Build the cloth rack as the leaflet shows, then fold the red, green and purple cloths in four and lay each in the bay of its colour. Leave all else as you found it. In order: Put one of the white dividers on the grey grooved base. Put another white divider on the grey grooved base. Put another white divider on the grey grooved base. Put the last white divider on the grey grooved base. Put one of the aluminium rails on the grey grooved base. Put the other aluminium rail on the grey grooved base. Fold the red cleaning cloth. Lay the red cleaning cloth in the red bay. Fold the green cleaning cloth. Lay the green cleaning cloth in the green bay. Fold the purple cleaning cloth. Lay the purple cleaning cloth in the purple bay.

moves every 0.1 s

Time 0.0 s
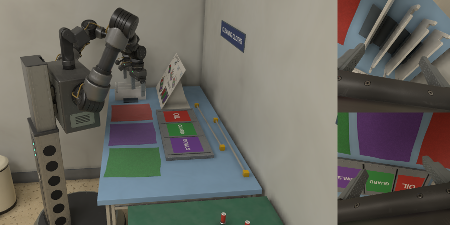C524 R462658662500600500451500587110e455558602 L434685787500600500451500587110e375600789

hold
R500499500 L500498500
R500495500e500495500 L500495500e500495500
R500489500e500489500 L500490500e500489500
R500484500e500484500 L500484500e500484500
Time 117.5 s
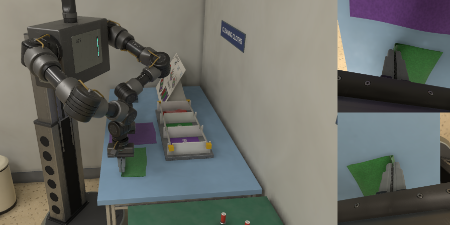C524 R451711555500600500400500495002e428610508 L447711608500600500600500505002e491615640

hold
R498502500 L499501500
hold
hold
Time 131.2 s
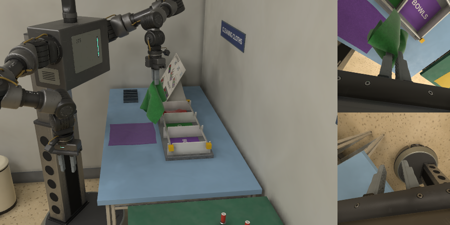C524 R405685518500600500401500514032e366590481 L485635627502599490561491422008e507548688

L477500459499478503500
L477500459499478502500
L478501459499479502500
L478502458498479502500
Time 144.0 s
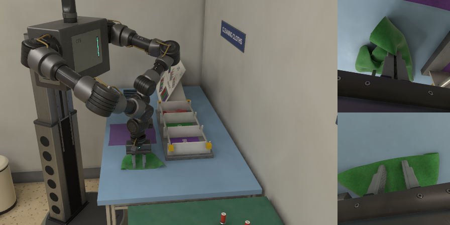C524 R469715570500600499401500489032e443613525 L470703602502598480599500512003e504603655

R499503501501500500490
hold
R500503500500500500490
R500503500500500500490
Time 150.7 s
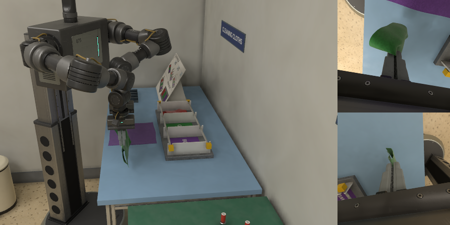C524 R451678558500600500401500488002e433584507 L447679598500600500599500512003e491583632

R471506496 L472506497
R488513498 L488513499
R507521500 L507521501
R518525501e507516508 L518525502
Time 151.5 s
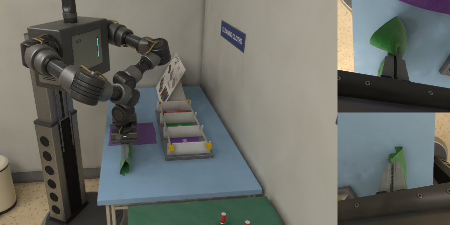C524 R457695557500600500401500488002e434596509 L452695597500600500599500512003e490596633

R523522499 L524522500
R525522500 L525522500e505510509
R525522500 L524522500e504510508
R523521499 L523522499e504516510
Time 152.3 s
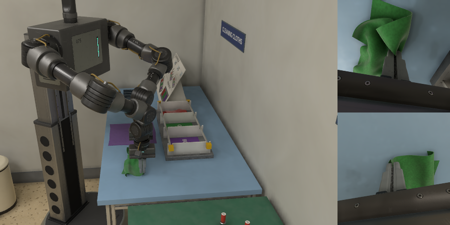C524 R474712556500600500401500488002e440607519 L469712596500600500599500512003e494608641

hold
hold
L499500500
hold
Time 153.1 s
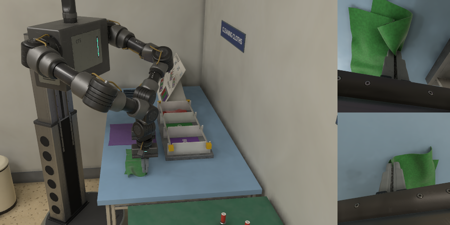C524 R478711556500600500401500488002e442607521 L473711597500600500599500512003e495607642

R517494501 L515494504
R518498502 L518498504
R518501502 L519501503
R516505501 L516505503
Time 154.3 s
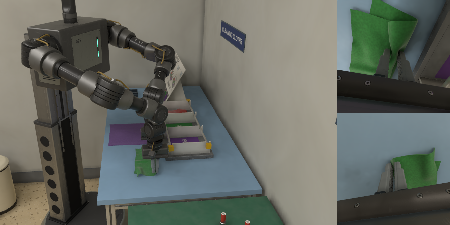C524 R488712557500600500401500488013e446608528 L483712598500600500599500512019e498607646

hold
R500498500 L499498500500501500500
R500493500 L498488501500503500500
R499487500 L496478501500508500500
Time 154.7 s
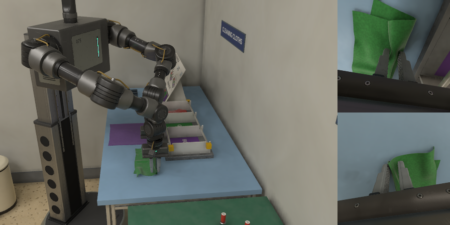C524 R488710557500600500401500488018e446607528 L483709599500600500600500509019e498606646

R497484500 L492476503500521500500e504476497
R495483500 L486481505500534500500e501475493
R492484500 L482486506500540500500
R488485499 L482490506500542500500
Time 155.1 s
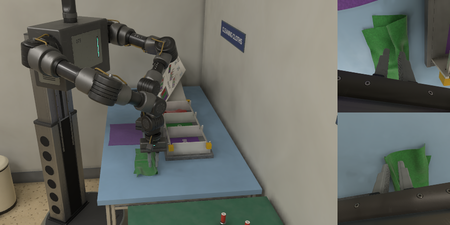C524 R486704557500600500401500488018e445603525 L478702600500600500595500470019e499596645

R484488499 L482492506500542500500
R482489500e494490488 L482492506500543500500e498492496
R481490499 L481492506500543500500e498494496
R482489499 L482491506500542500500
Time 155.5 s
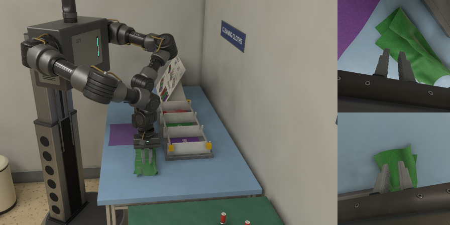C524 R478699557500600500401500488018e443599519 L470699603500600500554500416019e498592643

R481490499 L483491507501542500500e498494496
R482490499 L483492506501540500500e499498498
R489494499 L489496504500525500500
R496497500 L496498501500509500500
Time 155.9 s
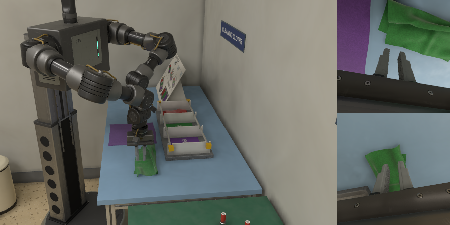C524 R472696556500600500401500488018e439597515 L464696605500600500512500401019e498590641

hold
L501500500500500500500
hold
hold
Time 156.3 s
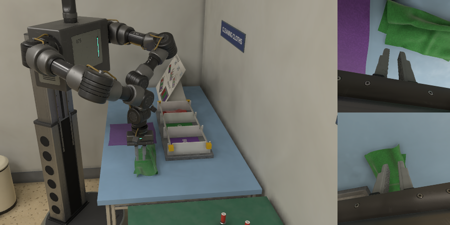C524 R472696556500600500401500488018e439597515 L464696605500600500512500401019e498590641

R502518495500500500514 L498518498500500500514
R504535491 L497535497e496539502
R503543491 L497542497
R503538495 L500537498
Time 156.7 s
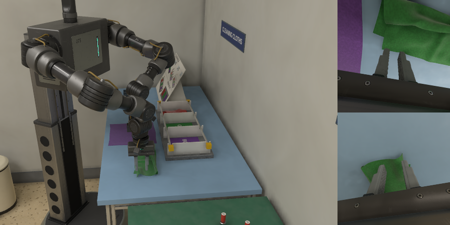C524 R473709553500600500401500488032e439604516 L464709604500600500512500401019e496602642

R500528498 L499527499
R499515500 L499515501
R500505501 L499505501
L500502500
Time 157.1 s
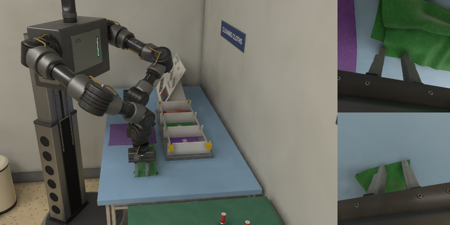C524 R473714553500600500401500488032e439609518 L463714604500600500512500401033e494608641

R500503500
hold
hold
R500503500500500500490 L501502497
R500503500500500501490 L501502495e499506501
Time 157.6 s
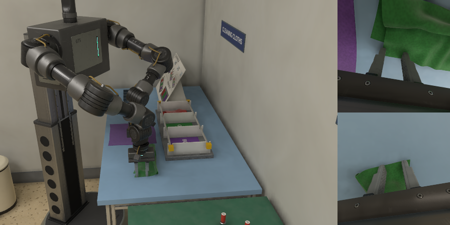C524 R473714553501600500401501488032e438609518 L463714604500600500512500401032e494608641

R500503500500500501490 L501502495
R500503500500500500490 L501502498
R499503499500500500490
R498503499500500501491
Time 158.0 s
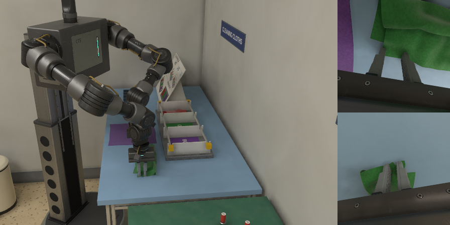C524 R474714553501600500401501488013e438609518 L463714603500600500512500401032e494609641

R499503499500500501494
hold
R499503500499500500504
hold
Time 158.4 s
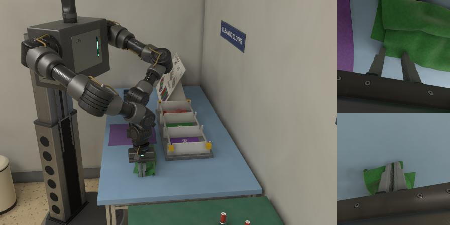C524 R473714553501600500401501488005e438609518 L463714603500600500512500401032e494609641

R499503500500500501500
R500503500500500501497
hold
hold
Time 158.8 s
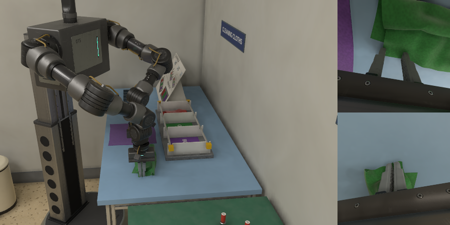C524 R473714553500600500401500488004e439610518 L463714603500600500512500401032e494609641

R499503499 L501502498500500500490
L501502496500500500490
L501502496500500501490
L501502498500500501490
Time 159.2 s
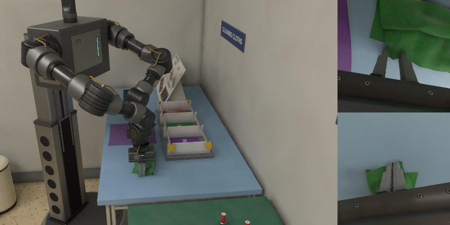C524 R474714553500600500401500488002e439610518 L463714601500600500512500401022e494609641

L501502500501500500490
L501502500501500500490
L501502500500500500495
hold
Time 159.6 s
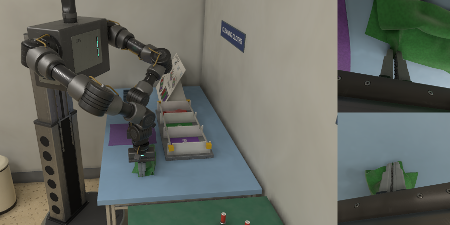C524 R474714553500600500401500488002e439610518 L464714601500600500512500401006e493609641

L500502501500499500503
hold
L500502501501500501500
hold
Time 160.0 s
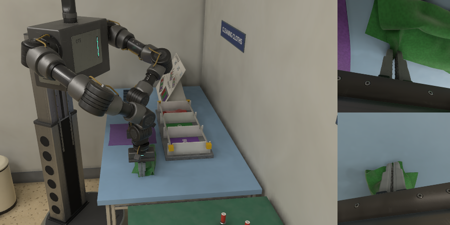C524 R474714553500600500401500488002e439609518 L464714601500600500512500401007e494609641

hold
L501502501500500500495
hold
hold
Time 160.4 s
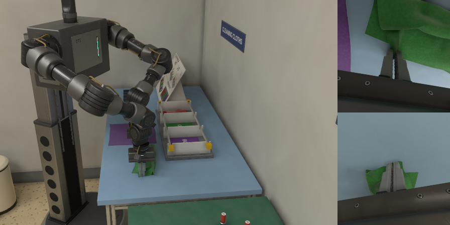C524 R474714553500600500401500488002e439610518 L464714601500600499512499401003e494609641

hold
R499502499
R499497499 L500497501
R500490499 L502490501
R506481501e505484500 L507480501
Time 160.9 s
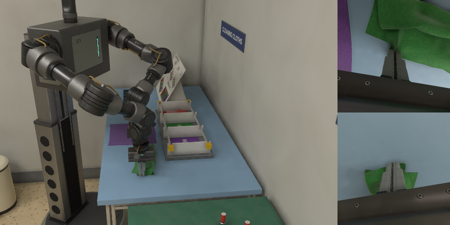C524 R473713553500600500401500488002e439608517 L464713601500600500512500401002e494608641

R512474503 L512473502
R514472504 L516470503
R514471504 L517469503
R513470503 L515469502
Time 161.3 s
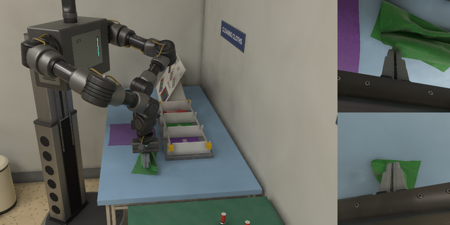C524 R479702554500600500401500488002e441600518 L470701602500600500512500401002e499599645

R512469502 L513467501
R509468501 L511466502
R509466502 L510464501e506470506
R508465502e502487500 L510464502e504468506
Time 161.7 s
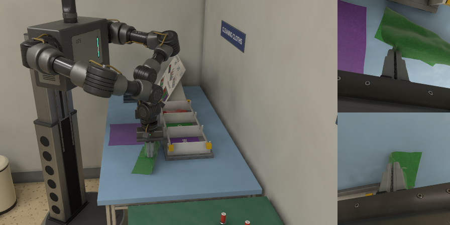C524 R483688555500600500401500488002e443592519 L475687603500600500512500401002e502587648

R507466501e503475501 L508463501
R507465501 L508462501
R506465501e503461505 L507463501
R507464502e501465504 L508462501
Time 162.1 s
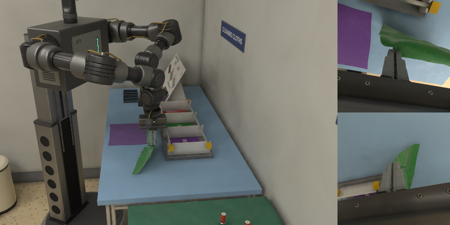C524 R486674555500600500401500488002e444580519 L478671603500600499512500401002e503575652

R507465501e501469506 L507463502
R506465501e499468506 L508462501
R507465500e499467508 L508462501
R507465501e498471507 L507463501
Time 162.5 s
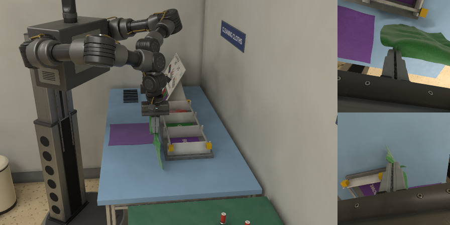C524 R489659556500600500401500488002e444567522 L481656603500600500512500401002e503563656

R506466501 L507465501e494469508
R503479501 L504478501e494478504
R501492500 L502491500
hold
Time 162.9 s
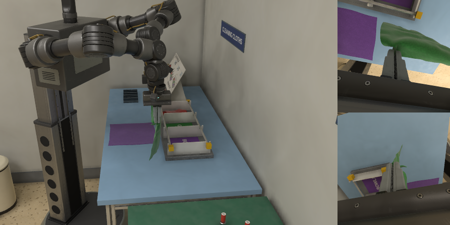C524 R490650556500600500401500488002e443560524 L483646604500600500512500401002e502554658

hold
hold
hold
hold
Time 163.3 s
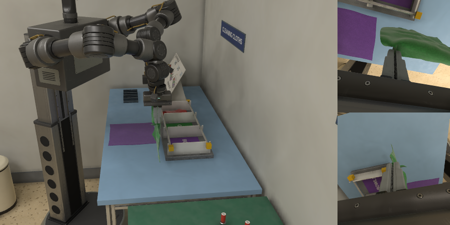C524 R491650556500600500401500488002e443560524 L484646604500600500512500401002e502554658

hold
hold
L500500500
hold
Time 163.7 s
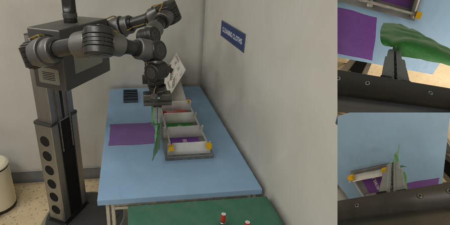C524 R490650556500600500401500488002e443560524 L483646604500600500512500401002e502555658

hold
hold
hold
hold
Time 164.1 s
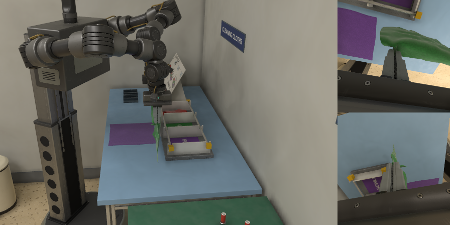C524 R490650556500600500401500488002e443560524 L483646604500600500512500401002e502554658

hold
hold
hold
hold
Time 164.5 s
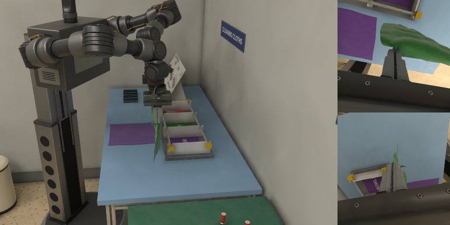C524 R490650556500600500401500488002e443560524 L483646604500600500512500401002e502554658

hold
R505510502 L505511503
R508521504 L508522505
R504528504 L503529504
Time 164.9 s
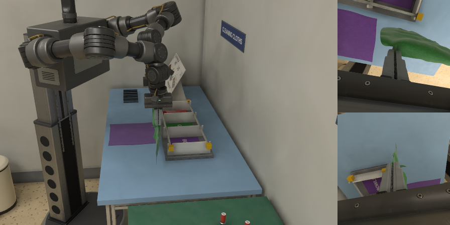C524 R492654557500600500401500488002e445563525 L485650605500600500512500401002e503558658

R496528501 L494529501
R485526498 L483527498
R478524497 L477525497
R475523497 L474525497
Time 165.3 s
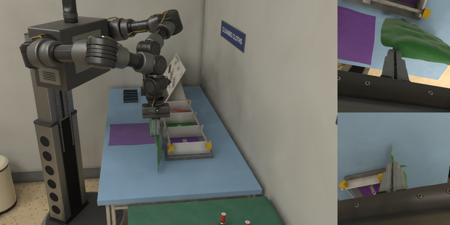C524 R487665557500600500401500488002e444571522 L480662604500600500512500401002e503566654

R475523497 L474524497
R475523497 L473525497
R474524497e491513486 L472526497
R473523496e491513487 L472525496e490519479
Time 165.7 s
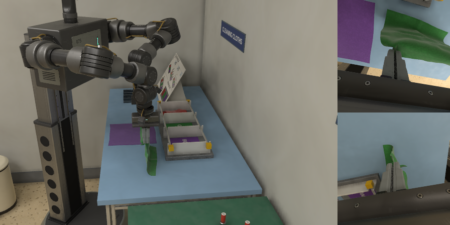C524 R477675555500600500401500488002e441577516 L469672603500600500512500401002e501575647

R471524496e491514487 L471525496
R471523496 L470525496
R471524496 L470525497
R473522496 L472524496
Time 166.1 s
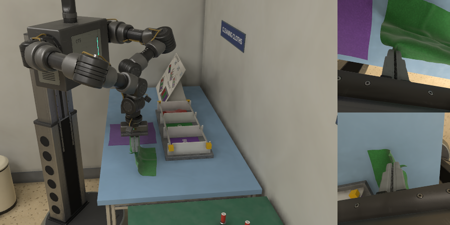C524 R465685554500600500401500488002e437583511 L457683602500600500512500401002e495584638

R472523497 L471524496
R471521496 L470523496
R470521496 L469523496
R469521496 L469523496
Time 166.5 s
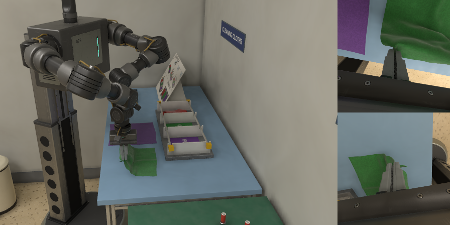C524 R453694552500600500401500488002e432591507 L444693600500600500512500401002e488594630

R470521497 L470523497e480534487
R471521496 L470523497e480534489
R471521496 L470523496
R474521497 L473523496e478527490
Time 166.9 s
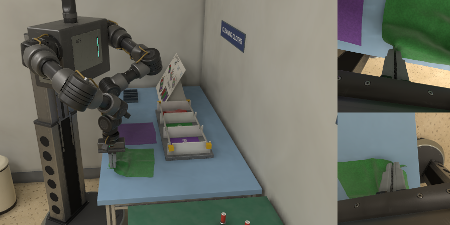C524 R441703551500600500401500488002e426599503 L432703599500600500512500401002e479607625

R479522498 L478523497e482532497
R490522499e487524496 L488523499e489529503
R499518500e491521499 L498520501
R502511500 L502512501
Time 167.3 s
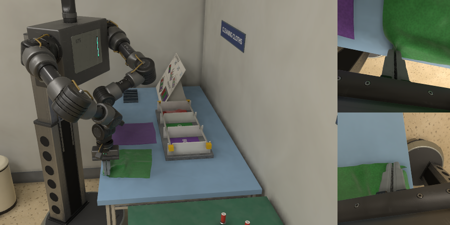C524 R436712550500600500401500488002e422608501 L426712598500600500512500401002e474617625

hold
hold
hold
hold
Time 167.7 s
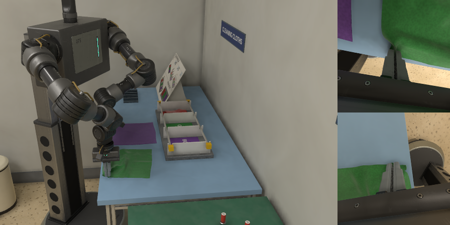C524 R436713550500600500401500488002e422608502 L426713598500600500512500401002e474618625

hold
R501500500500500500530 L501500500500500500530
hold
hold
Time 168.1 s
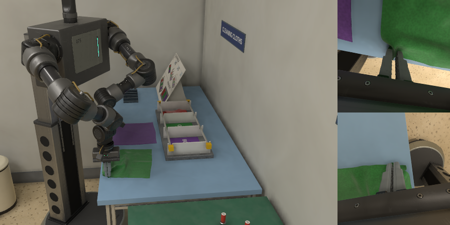C524 R436713550500600500401500488006e422608502 L427713598500600500512500401016e474618625

hold
hold
hold
R500498501 L500498501
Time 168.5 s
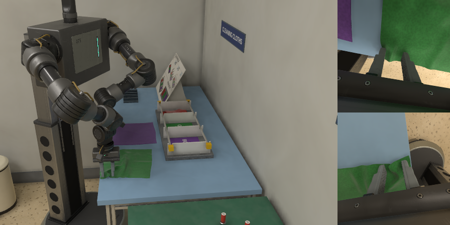C524 R436713550500600500401500488032e422608502 L427713598500600500512500401032e474618625

R500492501 L501489502500498500500
R502486501 L505480503500493500500
R505483501 L513478505500481500500
R509483502 L520481507500469500500
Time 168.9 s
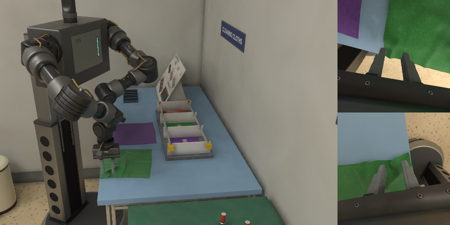C524 R437708551500600500401500488032e422605501 L429706599500600500524500403032e478615626

R516484503 L526485507500461500500e520484512
R522485504 L528488507500457500500e521482513
R526487504 L528489507501456500500e521481514
R527487505 L528490507500456501500e519483515
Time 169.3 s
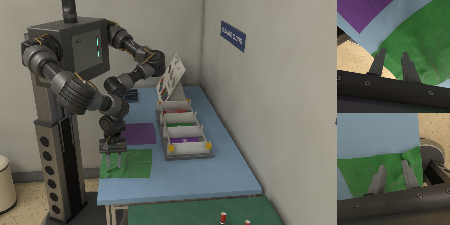C524 R445702552500600500401500488032e427600503 L440701602500600500574500433032e486608632

R529487506 L528489507500456500500e519486517
R529487505 L527489507500456500500e518489518
R529487505 L528489507500455500500e517484517
R526488505 L525491506500460500500e515485516
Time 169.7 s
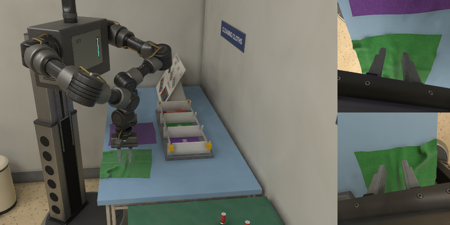C524 R457696554500600500401500488032e433595508 L451696605500600500600500490032e494602639

R515493503 L516494503500475500500e509491510
R505497501 Le503498504
hold
hold
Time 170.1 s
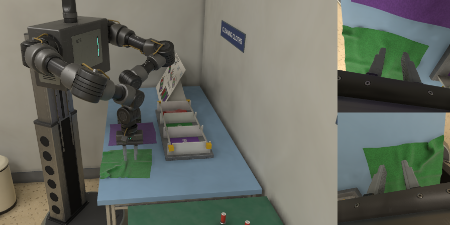C524 R461694555500600500401500488032e435594510 L456695605500600500599500512032e496600642

hold
hold
R485517499500505500500 L492518500500504500500
R471534497500509500500 L485536499500508500500
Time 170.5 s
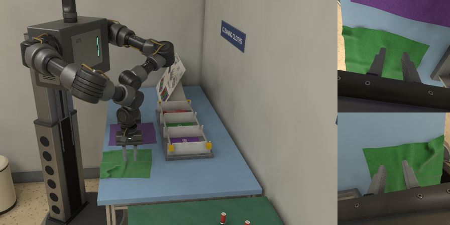C524 R460697555500600500400500490032e434596509 L455697605500600500599500510032e496602641

R471544497500508500500 L485544498500507500500
R483542497500505500500 L492539498500504500500
R493532500 L497529500
R498518501e499510502 L500517501
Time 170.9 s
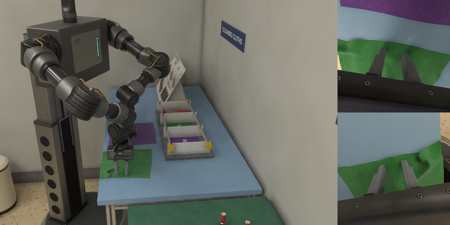C524 R451713553499600500400499498032e430609508 L450713604500600500600500503032e491615640

R500506501 L500507501
hold
hold
L500502500
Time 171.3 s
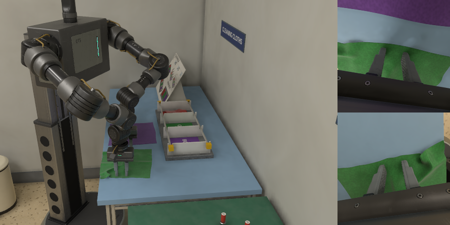C524 R451715554500600500400500498032e430609509 L450715605500600500600500503032e490616640

R500502500
hold
hold
R500502500500500500490 L500502500500500500490
